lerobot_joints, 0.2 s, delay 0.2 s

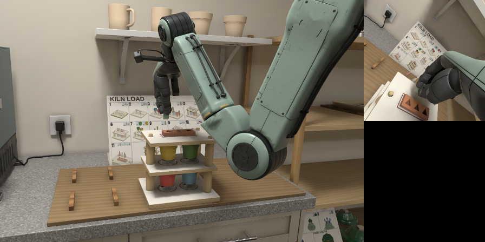R joints -2 13 130 -30 -107 14, 562 -78 278, 2 -16 -99, 83 -54 11, 0, tips 19 49 148, 31 63 150, 8 65 150, -14 51 68. Torso joints 825. Base. Camera -67 548 426, 65 -73 -20, -74 -67 4
{"j1.pos": -1.6, "j2.pos": 13.4, "j3.pos": 130.2, "j4.pos": -29.5, "j5.pos": -106.6, "j6.pos": 14.5, "grip.pos": 0, "thumb_x.pos": 19.5, "thumb_y.pos": 48.9, "thumb_z.pos": 148.2, "index_x.pos": 31.2, "index_y.pos": 63.1, "index_z.pos": 149.9, "middle_x.pos": 8.4, "middle_y.pos": 65.1, "middle_z.pos": 149.5, "ring_x.pos": -13.8, "ring_y.pos": 51.1, "ring_z.pos": 67.6, "t1.pos": 824.8, "forward.pos": 0.0, "left.pos": 0.0, "turn_left.pos": 0.0}

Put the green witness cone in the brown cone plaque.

{"j1.pos": -2.1, "j2.pos": 8.4, "j3.pos": 132.2, "j4.pos": -28.2, "j5.pos": -104.3, "j6.pos": 15.3, "grip.pos": 0, "thumb_x.pos": 20.4, "thumb_y.pos": 57.6, "thumb_z.pos": 145.3, "index_x.pos": 29.7, "index_y.pos": 57.9, "index_z.pos": 148.0, "middle_x.pos": 8.1, "middle_y.pos": 61.3, "middle_z.pos": 147.9, "ring_x.pos": -13.7, "ring_y.pos": 51.2, "ring_z.pos": 67.5, "t1.pos": 824.9, "forward.pos": 0.0, "left.pos": 0.0, "turn_left.pos": 0.0}
